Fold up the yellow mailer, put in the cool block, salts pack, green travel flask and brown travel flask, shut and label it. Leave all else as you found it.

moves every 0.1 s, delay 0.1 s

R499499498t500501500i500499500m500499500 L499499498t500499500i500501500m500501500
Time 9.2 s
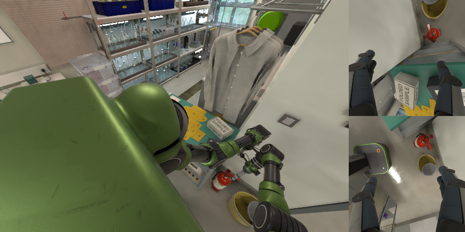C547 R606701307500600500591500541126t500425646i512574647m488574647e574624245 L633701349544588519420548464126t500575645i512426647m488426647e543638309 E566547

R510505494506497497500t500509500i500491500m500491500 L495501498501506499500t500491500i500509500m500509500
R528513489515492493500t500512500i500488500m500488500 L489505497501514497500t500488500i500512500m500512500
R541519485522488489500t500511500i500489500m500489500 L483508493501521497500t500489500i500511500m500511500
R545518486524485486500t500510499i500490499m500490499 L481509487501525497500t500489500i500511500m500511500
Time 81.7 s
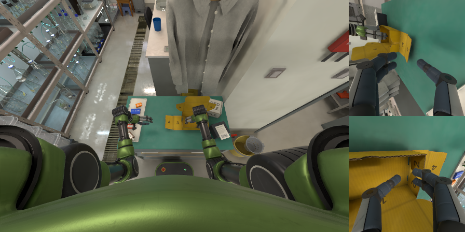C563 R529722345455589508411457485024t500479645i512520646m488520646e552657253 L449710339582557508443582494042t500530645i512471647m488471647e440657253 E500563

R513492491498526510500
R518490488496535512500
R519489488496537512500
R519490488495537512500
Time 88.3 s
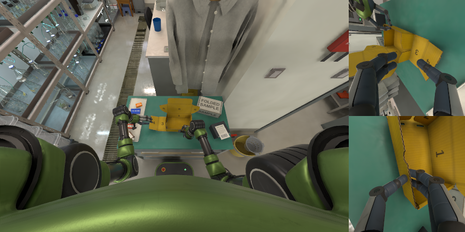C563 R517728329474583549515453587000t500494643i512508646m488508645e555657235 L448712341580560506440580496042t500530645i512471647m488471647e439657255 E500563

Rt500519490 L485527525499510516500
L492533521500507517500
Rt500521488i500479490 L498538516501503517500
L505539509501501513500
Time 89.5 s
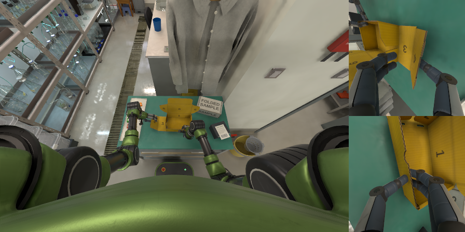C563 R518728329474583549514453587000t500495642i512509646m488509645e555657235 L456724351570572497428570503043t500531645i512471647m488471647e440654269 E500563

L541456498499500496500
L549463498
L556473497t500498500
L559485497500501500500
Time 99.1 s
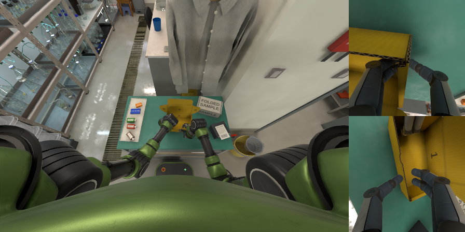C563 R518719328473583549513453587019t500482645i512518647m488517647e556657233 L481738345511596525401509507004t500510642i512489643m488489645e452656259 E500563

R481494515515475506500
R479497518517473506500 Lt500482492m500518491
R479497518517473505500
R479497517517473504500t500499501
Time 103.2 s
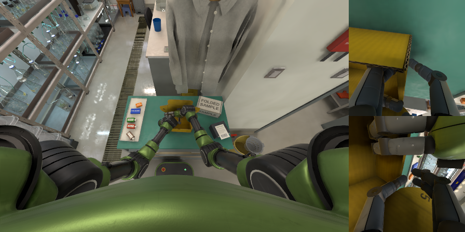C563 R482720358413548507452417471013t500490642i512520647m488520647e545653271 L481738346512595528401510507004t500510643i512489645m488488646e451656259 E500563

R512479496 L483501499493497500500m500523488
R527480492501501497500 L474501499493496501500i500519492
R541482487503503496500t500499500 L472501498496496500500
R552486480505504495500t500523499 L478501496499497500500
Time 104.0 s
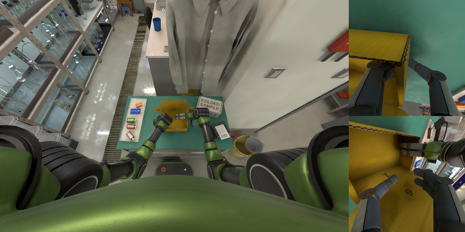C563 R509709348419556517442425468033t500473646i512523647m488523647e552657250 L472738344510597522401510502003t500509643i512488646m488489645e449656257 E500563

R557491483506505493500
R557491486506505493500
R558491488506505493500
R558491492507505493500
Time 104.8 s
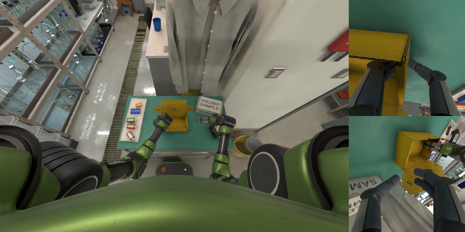C563 R551703342431563535427440466030t500476646i512523647m488523647e550657234 L471738344510597522400510502003t500509643i512488646m488489645e449656257 E500563

R531494503504503496500
R519496502
hold
hold
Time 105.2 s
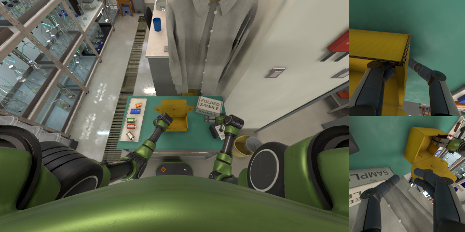C563 R562701343435564540424445466030t500476646i512523647m488523647e549657235 L471738344510597522400510502003t500509643i512488646m488489645e448656257 E500563

R499500499
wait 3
Li500521490
R498500500
hold
hold
R499499499
hold
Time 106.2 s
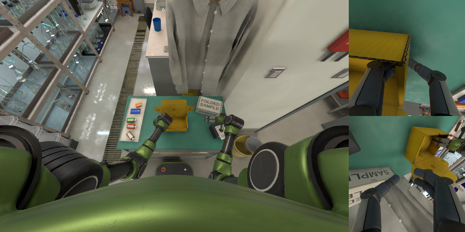C563 R561701343435565540424445466030t500476646i512523647m488523647e549657236 L471738344510597522400510502003t500509643i512489646m488489645e448656257 E500563

hold
L499500499
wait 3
L499499499
hold
hold
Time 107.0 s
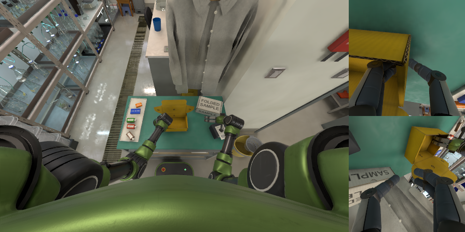C563 R562701343435565540424445466030t500476646i512523647m488523647e549657235 L471738344510597522400510501003t500509643i512489646m488489645e448656257 E500563

hold
Lt500486494i500517492m500518491
L500500500t500495498i500507497m500507497
L499501500t500501500i500499500m500499500
Lt500502500i500498500m500498500
Lt500503500i500497500m500497500
Lt500504500i500496500m500497500
Lt500514501i500488500m500488500
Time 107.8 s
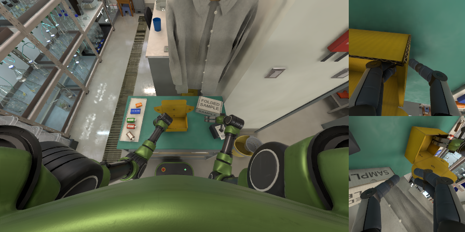C563 R562701343435565540424445466030t500476646i512523647m488523647e549657235 L471738344510597522400510502009t500512644i512486646m488487646e449656257 E500563

Lt500521502i500481501m500480501
Lt500520502i500482501m500481501
Lt500513500
L500500499t500506500i500494500
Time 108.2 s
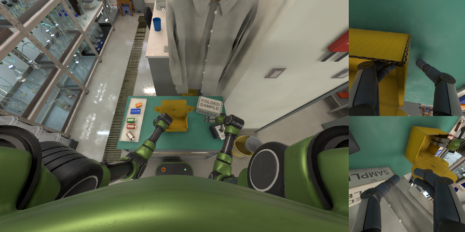C563 R562701343435565540424445466030t500476646i512523647m488523647e549657235 L471738344510597522400510501044t500531646i512470647m488470647e449656257 E500563

hold
Lt500501500
hold
L499498499500500499500
L499490498499501497500
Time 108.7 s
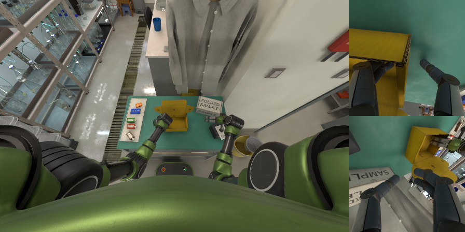C563 R562701343435565540424445466030t500476646i512523647m488523647e549657235 L471739344510597522400510502056t500537646i512464647m488465647e449656257 E500563

L499480498497501493500
L499469499496502491500
L499462499496502490500
L499458499496502490500
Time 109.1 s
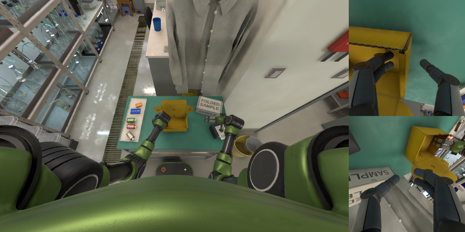C563 R562701343435565540424445466030t500476646i512523647m488523647e549657235 L471733344516597519401516502056t500537645i512464647m488464647e447657255 E500563

L497458499495501490500
L485471495495496494500
L470488488496490499500
L456501482496485504500
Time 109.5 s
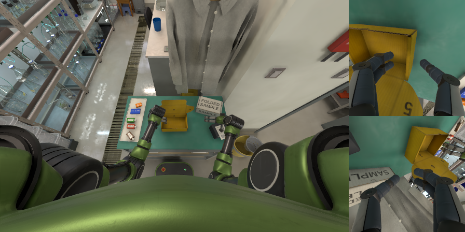C563 R562701343435565540424445466030t500476646i512523647m488523647e549657235 L470719343527595513404527501056t500537645i512464647m488464647e446657253 E500563

L449506479496482506500
L445506478495480507500
L444507477495480507500
L444507477495480507500
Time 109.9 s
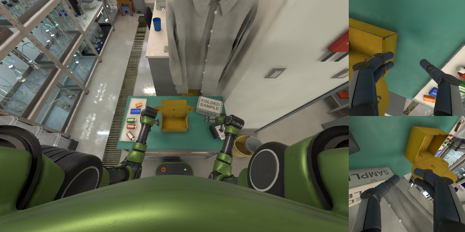C563 R562701343435565540424445466030t500476646i512523647m488523647e549657235 L453720337519597513404522480056t500537645i512464647m488464647e443657248 E500563

L445507477495480507500
L445507478495480507500
L445507477495480507500
L445507477495480507500
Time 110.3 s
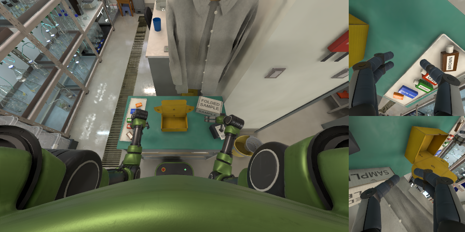C563 R562701343435565540424445466030t500476646i512523647m488523647e549657235 L433722329509599511411513456056t500537645i512464647m488464647e443657245 E500563

L447506478495480507500
L453505481495483506500
L462505484496486505500
L475503490498491503500
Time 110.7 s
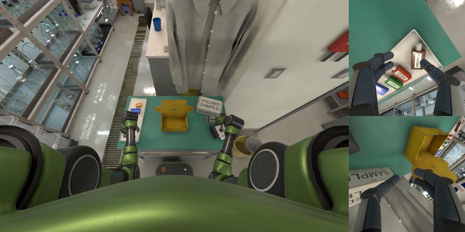C563 R562701343435565540424445466030t500476646i512523647m488523647e550657235 L413725321499600505424503435056t500537645i512464647m488464647e442657245 E500563

hold
hold
L500499499
hold
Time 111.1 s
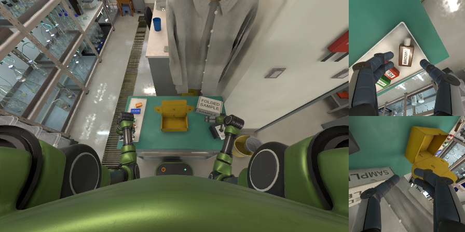C563 R562701343435565540424445466030t500476646i512523647m488523647e550657235 L407726319497600503429500429056t500537645i512464647m488464647e442657246 E500563

hold
hold
L498509504
L495519508500501501500
L495525507
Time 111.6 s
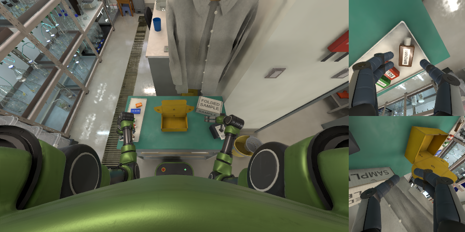C563 R562701343435565540424445466030t500476646i512523647m488523647e549657235 L407728320496600503429500430056t500537645i512464647m488464647e442657247 E500563

L497524503
L499519500
L500514499
hold
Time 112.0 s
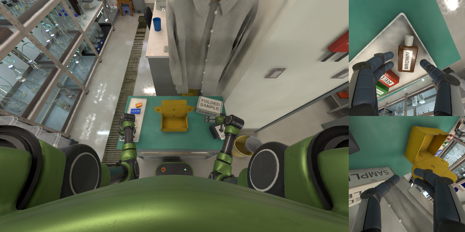C563 R562701343435565540424445466030t500476646i512523647m488523647e550657235 L406736321496600503428499430056t500537645i512464647m488464647e441657251 E500563

L501503499
hold
hold
hold
Lt500496500i500505500m500504500
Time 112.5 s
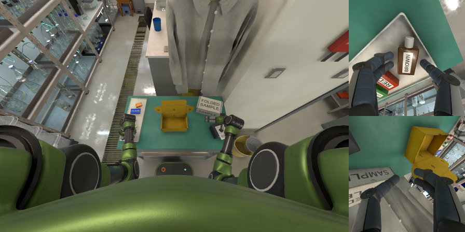C563 R562701343435565540424445466030t500476646i512523647m488523647e549657235 L406737321496600503428499430056t500537645i512464647m488464647e441657251 E500563

Lt500495500m500505500
Lt500495500i500505500m500505500
Lt500495500i500506500m500505500
Lt500495500i500506500m500505500
Lt500495500i500506500m500505500
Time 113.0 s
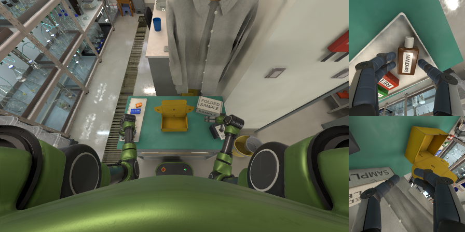C563 R562701343435565540424445466030t500476646i512523647m488523647e550657235 L406737321496600503428499430045t500532646i512470647m488470647e441657251 E500563

Lt500495500i500506500m500505500
Lt500499500i500501500m500505500
Lt500497499i500503499m500502499
Lt500492498i500507498m500505499
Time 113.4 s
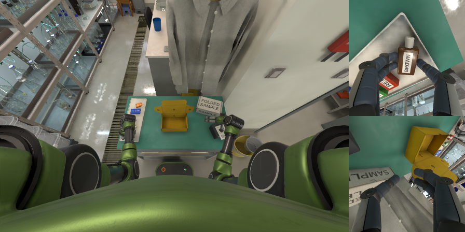C563 R562701343435565540424445466030t500476646i512523647m488523647e550657235 L406737321496600503428499430038t500529646i512474647m488474647e441657251 E500563

Lt500486496i500510497m500508497
Lt500486496i500511497m500510497
Lt500486496
L500500499i500512497
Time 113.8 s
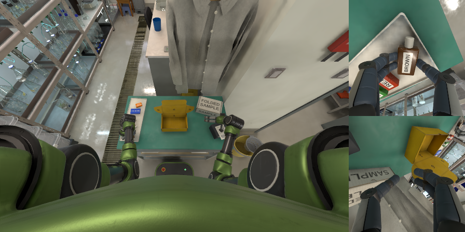C563 R562701343435565540424445466030t500476646i512523647m488523647e550657235 L406737321496600503428499430035t500527645i512474647m488474646e441657251 E500563

hold
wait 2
L500497499
L500493499
L500484500
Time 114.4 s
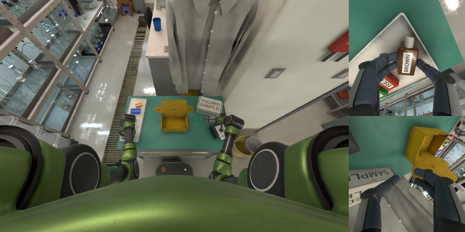C563 R562701343435565540424445466030t500476646i512523647m488523647e550657235 L406737321496600503428499430035t500527645i512475647m488474646e441657251 E500563

L503477500500501500500
L521476504502505500500
L542479508503509499500
L557481512504512499500
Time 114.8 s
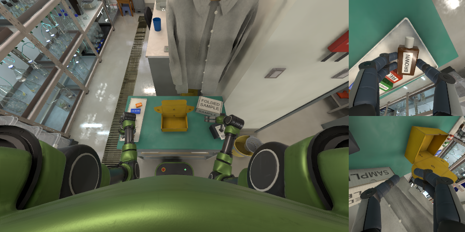C563 R562701343435565540424445466030t500476646i512523647m488523647e550657235 L410730322496600505426500433035t500527645i512475647m488474646e442657249 E500563

L563482513505514499500
L564483514506514499500
L564482514506514499500
L564482514505515498500
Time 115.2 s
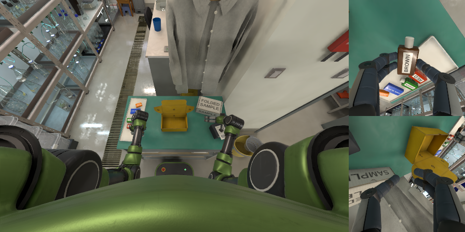C563 R562701343435565540424445466030t500476646i512523647m488523647e549657235 L432723328497599511416504446035t500527645i512475647m488474646e443657245 E500563

L564483514505515498500
L565484515505515498500
L565485515505514499500
L565487516505514499500
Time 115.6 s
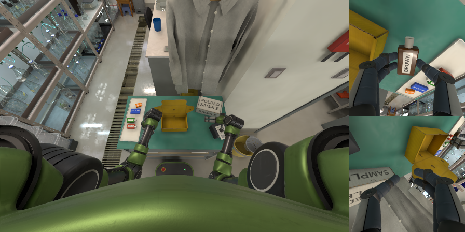C563 R562701343435565540424445466030t500476646i512523647m488523647e549657235 L455718333501598518408508462035t500527645i512475647m488474646e444657247 E500563

L565490517505514498500
L565493519505515498500
L564494520506515498500
L564496520506514498500
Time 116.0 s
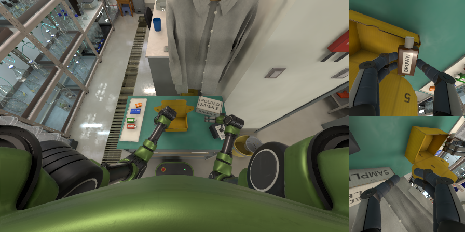C563 R562701343435565540424445466030t500476646i512523647m488523647e549657235 L478714340506597523403510480035t500527645i512475647m488474646e448657254 E500563

L563497520505514498500
L558498518504513499500
L549498515504511499500
L531498509503507499500
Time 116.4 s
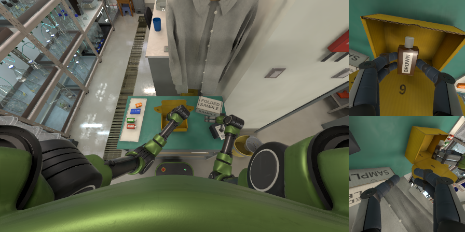C563 R562701343435565540424445466030t500476646i512523647m488523647e549657235 L500714347511596527401512497035t500527645i512475647m488474646e457654263 E500563

hold
hold
L498499499
hold
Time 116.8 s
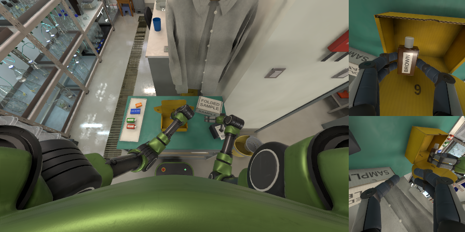C563 R561701343435565540424445466030t500476646i512523647m488523647e549657235 L506713349513595529401513502035t500527645i512475647m488474646e461653266 E500563

hold
hold
L499499499
L498499499
hold
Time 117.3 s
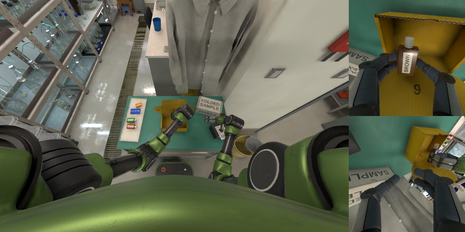C563 R561702343435565540424445466030t500476646i512523647m488523647e549657235 L506713349513595529401513502035t500527645i512475647m488474646e461653266 E500563

hold
hold
hold
L500517503496500502500
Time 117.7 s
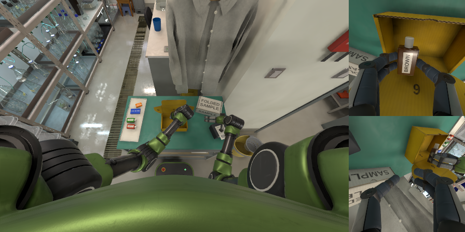C563 R562701343435565540424445466030t500476646i512523647m488523647e549657235 L506713349513595529401513502035t500527645i512475647m488474646e461653266 E500563

L500535507491499505500
L500547508488499507500
L501547505487499507500
L500540502487499507500
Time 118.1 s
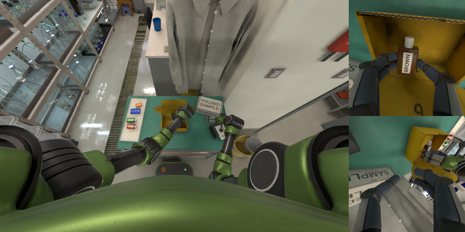C563 R562701343435565540424445466030t500476646i512523647m488523647e549657235 L506726351507598518400507500035t500527645i512475647m488474646e466649274 E500563

L499531499488499506500
L498521498491499504500
L498514497
L498507497
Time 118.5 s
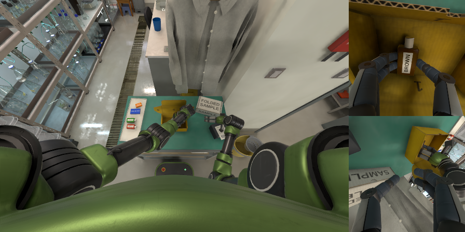C563 R561702342435565540424445466030t500476646i512523647m488523647e549657234 L506737351500600505400500498035t500527645i512475647m488474646e477638288 E500563

hold
hold
hold
L499502498
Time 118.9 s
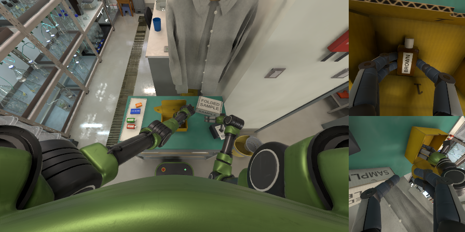C563 R561701343435565540424445466030t500476646i512523647m488523647e549657235 L506738351500600505400500498035t500527645i512475647m488474646e479636291 E500563

hold
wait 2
L499499499
hold
hold
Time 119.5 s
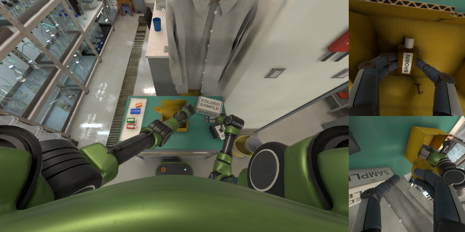C563 R562701343435565540424445466030t500476646i512523647m488523647e549657235 L506738351500600505400500498035t500527645i512475647m488474646e479635292 E500563

hold
L499499499
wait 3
Lt500488497i500511497
L499500498t500494499i500505499m500505499
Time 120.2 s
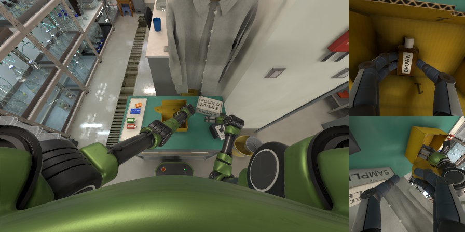C563 R561701343435565540424445466030t500476646i512523647m488523647e549657235 L506738351500600504400500498035t500527645i512475647m488474646e479635291 E500563

L498501497t500501500i500499500m500499500
Lt500501500i500498500m500498500
Lt500502500i500497500m500497500
Lt500504500i500496500m500496500
Lt500506500i500494500m500495500
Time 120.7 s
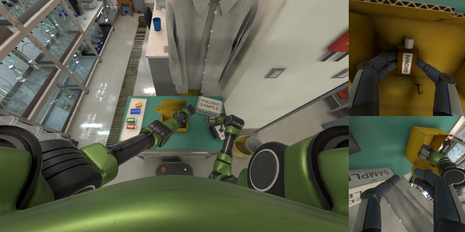C563 R561701343435565540424445466030t500476646i512523647m488523647e549657235 L506738351500600504400500498040t500529645i512472647m488472646e479636291 E500563

Lt500504500
L499499499i500497500
Lt500501500
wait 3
L499496499
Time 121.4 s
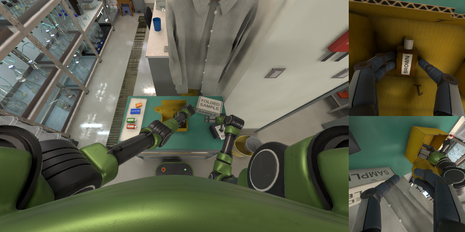C563 R561701342435565540424445466030t500476646i512523647m488523647e549657235 L506738351500600504400500498050t500534645i512467647m488467646e479636291 E500563

L499492499
L499484499
L499474499
L489469498501496500500
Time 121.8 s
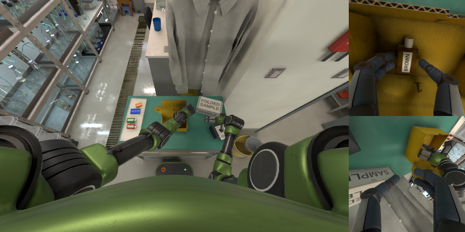C563 R561701342435565540424445466030t500476646i512523647m488523647e549657235 L506736351500600504400500498050t500534645i512467647m488467646e477638289 E500563

L472470496501490500500
L456471495501484500500
L446471495501480499500
L441472495502479497500
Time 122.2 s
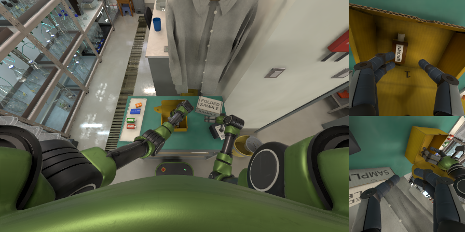C563 R561701343435565540424445466030t500476646i512523647m488523647e549657235 L498725350499600506401500488050t500534645i512467647m488467646e468645281 E500563

L437476495505481495500
L435483494507482495500
L433491494507481496500
L433499496504479497500
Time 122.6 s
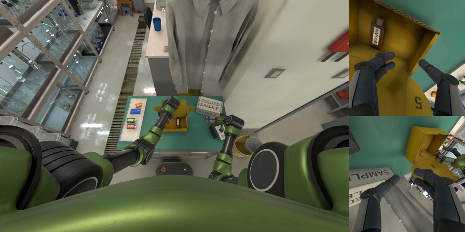C563 R562701342435565540424445466030t500476646i512523647m488523647e549657235 L477716349503599511406507465050t500534645i512467647m488467646e455652271 E500563

L434504500502478498500
L435507503501477499500
L435509505500476500500
L435509506498476500500
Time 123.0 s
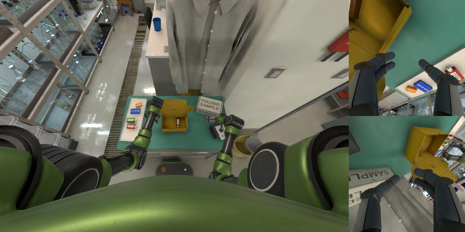C563 R562701343435565540424445466030t500476646i512523647m488523647e549657235 L454717350503599515419512442050t500534645i512467647m488467646e448654267 E500563

L435508507498476500500
L435508507497475500500
L435508507497475500500
L436508507497475500500
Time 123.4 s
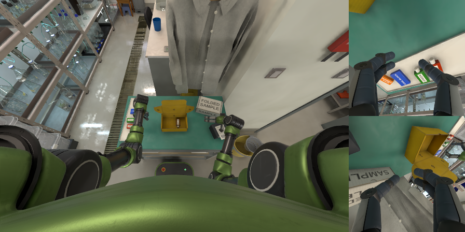C563 R562701343435565540424445466030t500476646i512523647m488523647e549657235 L430721352499599513441510420050t500534645i512467647m488467646e442653273 E500563

L436509507498476499500
L442508507499478499500
L450506505500482499500
L466503503500488500500
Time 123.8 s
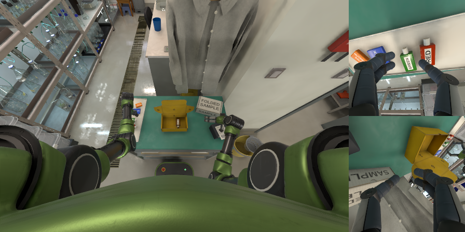C563 R562701342435565540424445466030t500476646i512523647m488523647e549657235 L408724355497600509467508406050t500534645i512467647m488467646e434648284 E500563

L482501501
hold
hold
hold
